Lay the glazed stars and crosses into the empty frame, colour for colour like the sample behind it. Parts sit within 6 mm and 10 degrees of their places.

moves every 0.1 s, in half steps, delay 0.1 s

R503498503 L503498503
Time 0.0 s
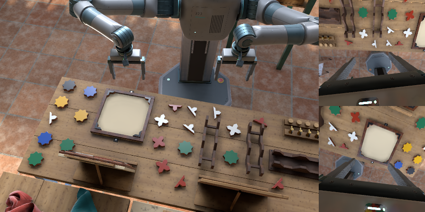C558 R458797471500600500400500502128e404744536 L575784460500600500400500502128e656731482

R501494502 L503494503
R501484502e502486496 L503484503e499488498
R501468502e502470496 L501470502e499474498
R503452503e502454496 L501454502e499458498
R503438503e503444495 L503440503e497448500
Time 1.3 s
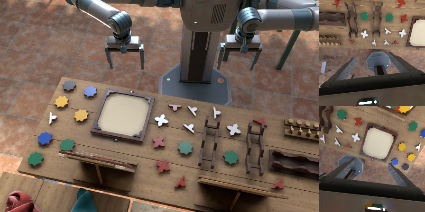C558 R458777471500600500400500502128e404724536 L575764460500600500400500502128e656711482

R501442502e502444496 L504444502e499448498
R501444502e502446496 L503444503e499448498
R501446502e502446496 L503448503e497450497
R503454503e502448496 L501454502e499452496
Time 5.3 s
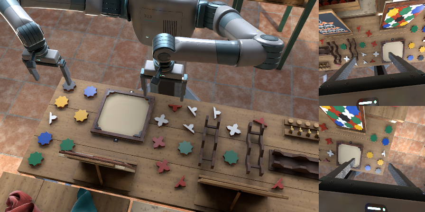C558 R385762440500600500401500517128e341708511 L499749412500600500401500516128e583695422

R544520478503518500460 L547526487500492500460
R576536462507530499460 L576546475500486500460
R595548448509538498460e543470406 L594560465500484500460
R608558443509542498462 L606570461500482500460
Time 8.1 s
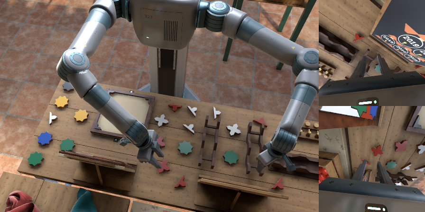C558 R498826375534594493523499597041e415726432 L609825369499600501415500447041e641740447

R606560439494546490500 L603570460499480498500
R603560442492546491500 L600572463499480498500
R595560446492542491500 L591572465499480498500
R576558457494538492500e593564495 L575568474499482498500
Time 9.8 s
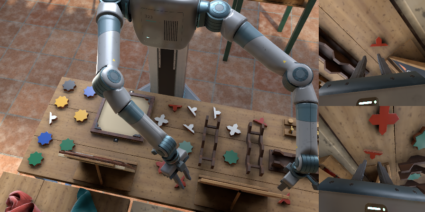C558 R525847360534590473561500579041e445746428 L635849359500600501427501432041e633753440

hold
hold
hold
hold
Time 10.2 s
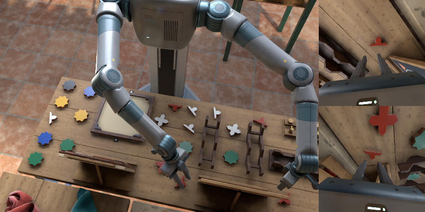C558 R524847360534590473561500579041e444745428 L634848359500600501427501432041e634753441

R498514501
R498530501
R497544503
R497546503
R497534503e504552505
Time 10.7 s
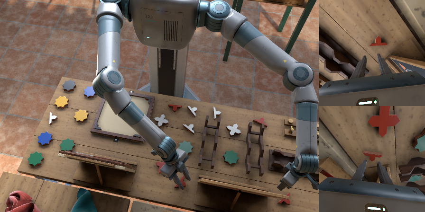C558 R524851360534590473561500579041e445749429 L634848360500600501427500432041e634753441

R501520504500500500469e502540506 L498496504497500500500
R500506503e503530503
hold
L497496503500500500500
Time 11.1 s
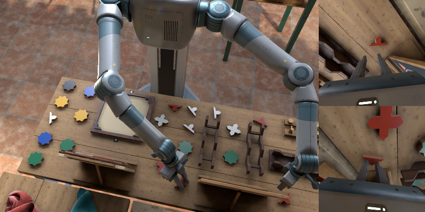C558 R524856360534590473561500579021e445754429 L635848360500600500427500432041e634753441

R497494503 L497494503
R497474503 L495472504500504500500
R494448505499496498500 L493448511500510500500
R478426524499478498500 L480432530500522500500
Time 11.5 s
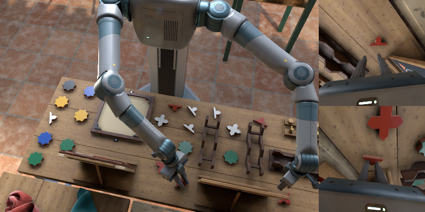C558 R524855360534590473561500579021e445754429 L634848360500600500427500432041e634753441

R455420546500454500500 L463430552500534500500
R432438571500436500500 L445448575500542500500e548468554
R414462588502426499500 L434466587500546500500e545474554
R404482597502422499500 L431484595500546500500
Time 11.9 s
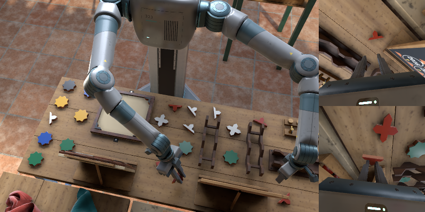C558 R519844365538590479546501589021e433747429 L630838366500600499417500444041e641747448

R400492602502420499500 L431494598501546502500
R399496604502420499500 L430498601501546502500
R399498606503420500500 L430500601501546502500
R397498605503420500500 L429498599501546502500
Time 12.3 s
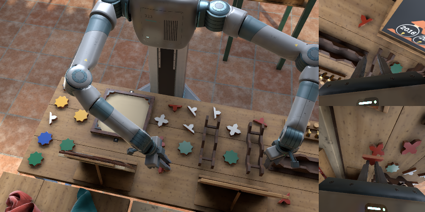C558 R504842381544590497505501600021e412749432 L619836381500600499405500467041e648744458

R397500605503420500500 L426498599503546500500
R397500605502420499500 L428498597503546500500
R397500605502420499500e443508525 L428498597501546502500
R397500605500420500500 L429498599501546502500
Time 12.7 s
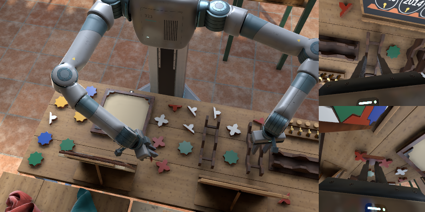C558 R488842397541590516462500593021e398752437 L608836396500600499400500493041e652744465

R399500604501420502500 L429498599501546502500
R399498604501422502500 L429500599500546500500
R399500604503422500500 L429502596500546500500
R401500599503424500500 L432516594500546500500
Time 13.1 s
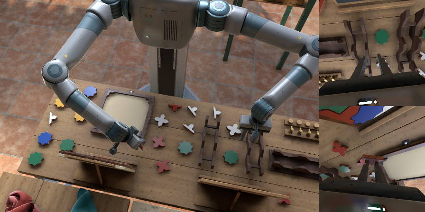C558 R472842413530590531427501568021e389752442 L597836412500600499402500518041e655745469

R408504593503428500500e463490521 L439532586501544502500
R424510577501438502500 L455550564501536502500e489514481
R439518562501452502500 L473560539501526502500
R461520538501468502500 L489552517
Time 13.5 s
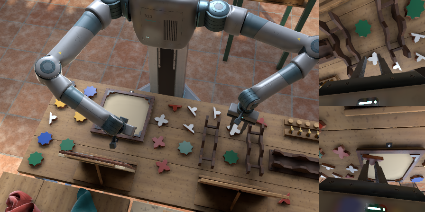C558 R457843427516590541406501534021e382751446 L587841425500600499409500542041e655747470

R478522521 L495538507
L497520503500502500500
hold
hold
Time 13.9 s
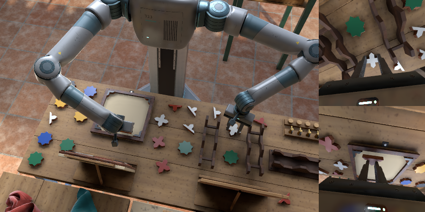C558 R452846432509590543402500521021e381752446 L585848427500600500412500547041e653748467

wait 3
R500500503 L500498500
R501500502
L501498502
hold
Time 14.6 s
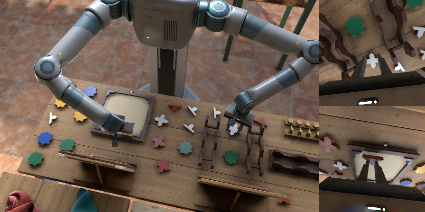C558 R452847432509590543402500521021e381752446 L586849427500600500412500547041e653748467

hold
hold
L498498501
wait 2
R498512501
R498526501
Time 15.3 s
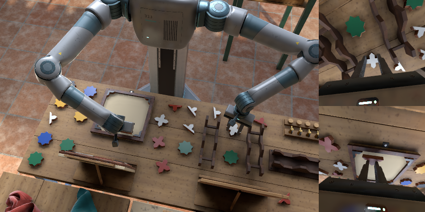C558 R453847432509590543402500521021e381752446 L586849427500600500412500547041e653748467

R498536501
R498536501
R498526501
R498514501499500498513
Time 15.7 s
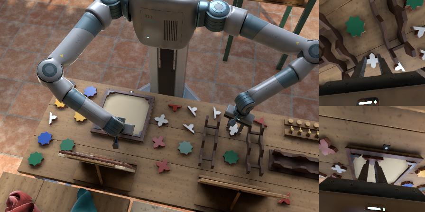C558 R453852432509590543402500521021e382755446 L586849427500600500412500547041e653748467

hold
hold
hold
R500496503
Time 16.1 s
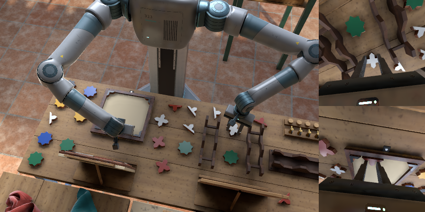C558 R453853432510590543402500521034e382756446 L586849427500600500412500547041e653748467

R498474504
R503450500498502501500
R525434487490508503500
R551434470480518507500
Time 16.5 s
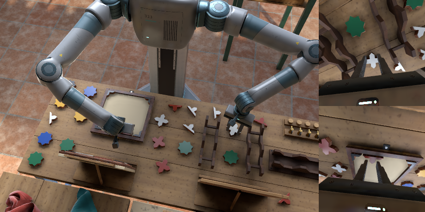C558 R453849432510590542402500522034e382755446 L586849427500600500412500547041e653748467

R579452454471524509500
R596472443467528510508e561458461
R605490438467530510500
R609498437466530513500
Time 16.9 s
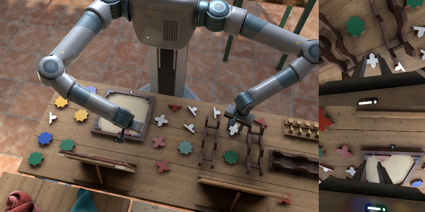C558 R465842424509596527406499534042e386747443 L586849427500600500412500547041e653749467

R611504436468530514500
R607510438468528514500
R590520448472526513500
R566528460476522509500
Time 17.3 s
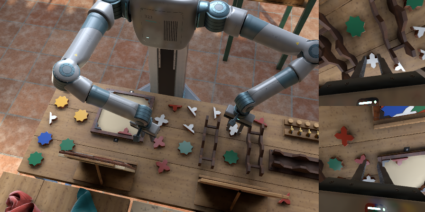C558 R483843414504600509413499549042e403744435 L586849427500600500412500547041e653749467

R539530478485514507500
R518526490 L497498503
R504516499496502501500
hold
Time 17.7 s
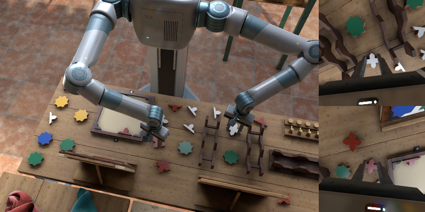C558 R490848409500600501417500556042e415745431 L586849427500600500412500547041e653749467

R498502501
hold
hold
R498514501
R498528501
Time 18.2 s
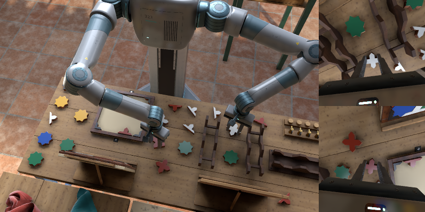C558 R490849409500600500417500556042e415746431 L586849427500600500412500547041e653749467

R497542503
R498542501
R500534503e514518498
R500520503500500500469e510512499
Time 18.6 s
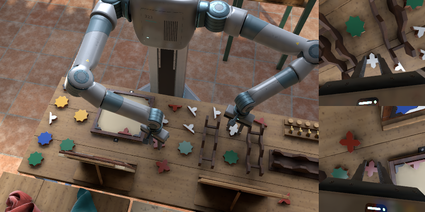C558 R489854409500600500417500556042e416750431 L586849427500600500412500547041e653749467

hold
hold
hold
R500496503
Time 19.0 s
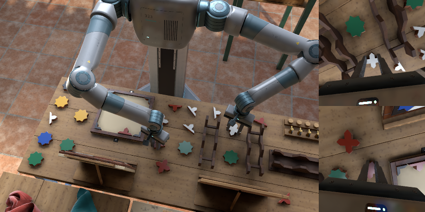C558 R490857409500600500417500556021e417751431 L586849427500600500412500547041e653748467

R500474503
R494448505
R474426519500490500500
R448422538500482500500
R423440560500474500500
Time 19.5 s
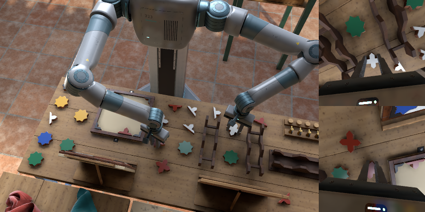C558 R489851410500600500416500555021e415747431 L586849427500600500412500547041e653748467

R404462573500470500500
R394484582500470500500e399470538
R391494584503470500500
R393498585503470500500
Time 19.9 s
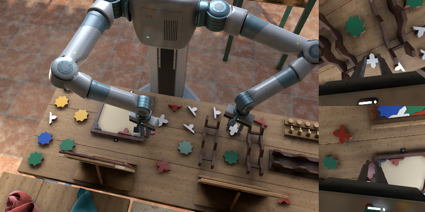C558 R475843420500600499409501542021e400740436 L586849427500600500412500547041e653748467

R398502581501472502500
R413510571501474502500
R430516556500480500500
R456520537
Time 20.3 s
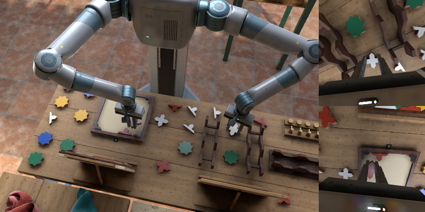C558 R459844432500600499404500526021e384738444 L586849427500600500412500547041e653748467

R477520519500494500500
R491514508
R497506503501498502500
hold
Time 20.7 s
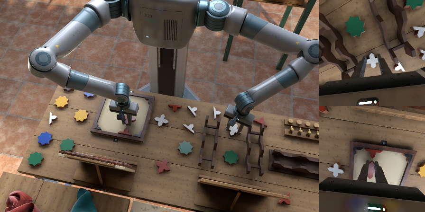C558 R453847437500600500402500521021e379740447 L586849427500600500412500547041e653748467

hold
hold
hold
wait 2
R500512503
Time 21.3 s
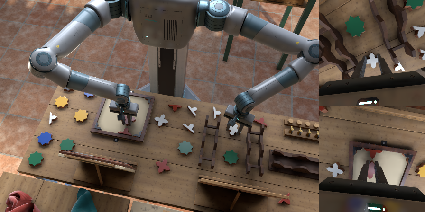C558 R453848437500600500402500520021e379740447 L586849427500600500412500547041e653748467

R498524501499502498500
R500536503e505522496
R498536501
R498526501
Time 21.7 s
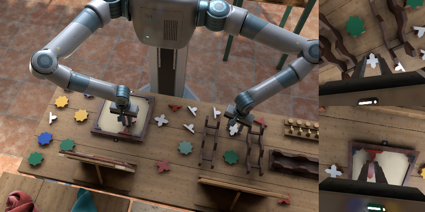C558 R454851437500600500402500521021e380742447 L586849427500600500412500547041e653748467

R500514503500500500513
hold
hold
hold
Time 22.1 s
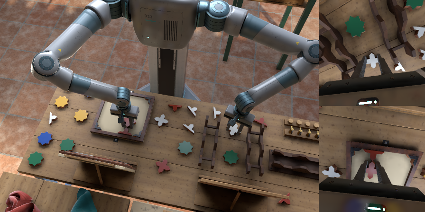C558 R454854437500600500402500521034e380744446 L586849427500600500412500547041e653749467

R498494501
R498474501
R503450503500502500500
R533434511500510500500
R567436524500520500500
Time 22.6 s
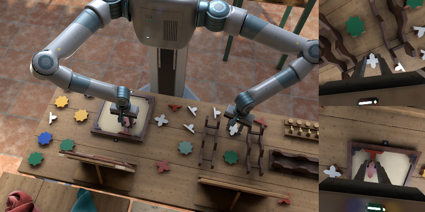C558 R454851437500600500402500521034e380742446 L586849427500600500412500547041e653749467

R601454533500528500500
R620474540500532500508e604510444
R630490542500534500500e620522443
R632496545500534500500e631524444
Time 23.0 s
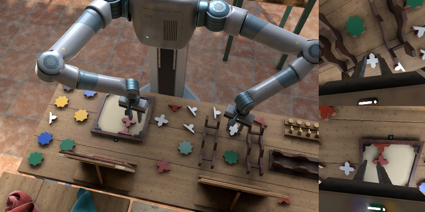C558 R467843441500600500406500534042e390740441 L586849427500600500412500547041e653749467

R634498544500534500500
R634498544499534498500
R634498544500534497500
R633498542500534497500
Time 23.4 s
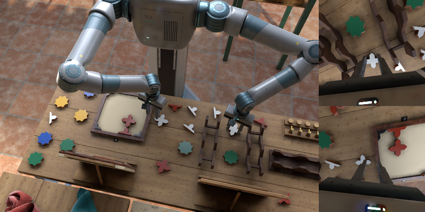C558 R489843447499600500414500551042e412744432 L586849427500600500412500547041e653749467

R631498544502534499500
R633498542500534500500
R634498544499534498500
R634498544499534498500
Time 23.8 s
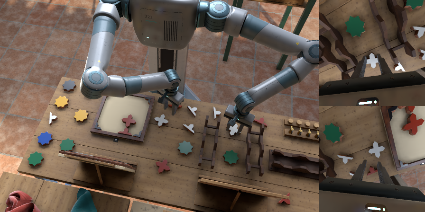C558 R510843454500600500425499567042e433750429 L586849427500600500412500547041e653749467

R628502544499532498500
R620506540499530498500e622522517
R599518534499526498500
R576526525499522498500
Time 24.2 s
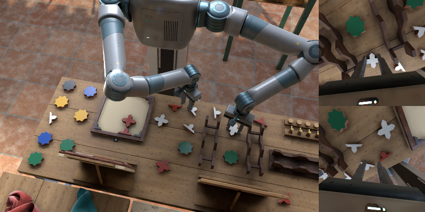C558 R531843460499600500439500579042e455755430 L586849427500600500412500547041e653749467

R544530515
R521526509
R505516503
hold
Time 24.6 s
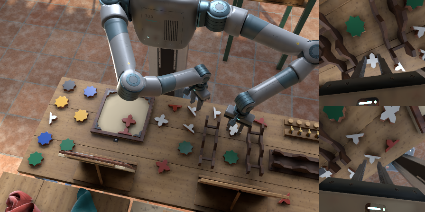C558 R541848463499600500447500585042e465759433 L586849427500600500412500547041e653749467

hold
hold
R498514501500502500500
R498528501
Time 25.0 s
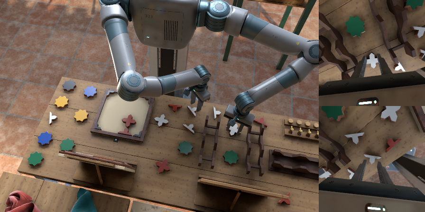C558 R541849463500600500447500585042e465759433 L586849427500600500412500547041e653749467

R497542503
R497542503
R498532504e498534507
R500520503499500498469e494530505
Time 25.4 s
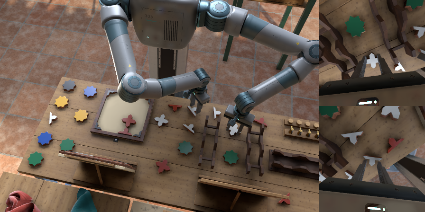C558 R541855463500600500448500585042e466763434 L586849427500600500412500547041e653749467

R498508501e493524504
hold
R498500501500500500500
R498496501 L500496503500498500500
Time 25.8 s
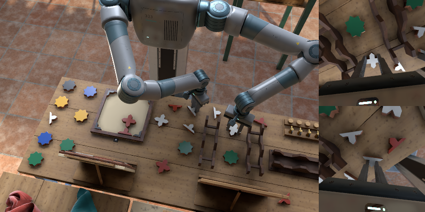C558 R541857463500600500448500585021e465767434 L586849427500600500412500547041e653749467

R498476501 L500488506500488500500
R497452500500496500500 L499478508500474500500
R489436499500480500500 L501470520500456500500
R479434497500464500500 L506470532500442500500
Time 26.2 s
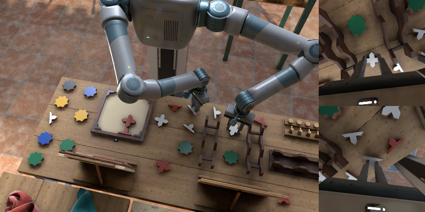C558 R541853463500600500447500585021e465765434 L586847427500600500408500540041e654748467

R462446493500450500500 L509474545500432500500
R451460489500444500500 L508482550500428500500
R440476485500442500500 L510488555500426500500
R436486483500442500500 L510492555500426500500
